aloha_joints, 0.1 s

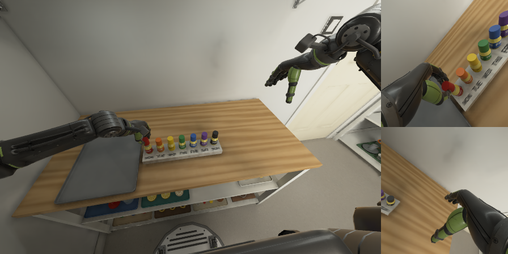R joints 100 75 -68 103 -98 87 -153, 468 -392 1120, 0 0 -100, 100 0 0, 96, tips 15 -12 123, 21 106 124, 4 106 125, -13 107 122, -28 104 102. L joints 81 49 -89 114 54 -62 52, 498 140 901, 0 0 -100, -94 34 0, 20, tips 15 -30 124, 23 -66 125, 6 -64 125, -10 -43 56, -22 -42 51. Torso joints 387. Base. Camera 102 -13 1357, 69 -11 -71, -15 -99 0
[1.421, 0.859, -1.546, 1.984, 0.949, -1.088, 0.909, 0.21, 0.015, -0.030, 0.124, 0.023, -0.066, 0.125, 0.006, -0.064, 0.125, -0.010, -0.043, 0.056, -0.022, -0.042, 0.051, 1.738, 1.315, -1.188, 1.803, -1.703, 1.517, -2.671, 1.00, 0.015, -0.012, 0.123, 0.021, 0.106, 0.124, 0.004, 0.106, 0.125, -0.013, 0.107, 0.122, -0.028, 0.104, 0.102, 0.387, 0.000, 0.000, 0.000]

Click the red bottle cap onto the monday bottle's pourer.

[1.397, 0.855, -1.553, 1.978, 0.920, -1.073, 0.919, 0.05, 0.017, -0.054, 0.115, 0.022, -0.053, 0.121, 0.006, -0.051, 0.119, -0.010, -0.042, 0.056, -0.021, -0.041, 0.051, 1.738, 1.314, -1.188, 1.803, -1.703, 1.516, -2.671, 1.00, 0.015, -0.012, 0.123, 0.021, 0.106, 0.124, 0.004, 0.106, 0.125, -0.013, 0.107, 0.122, -0.028, 0.104, 0.102, 0.387, 0.000, 0.000, 0.000]
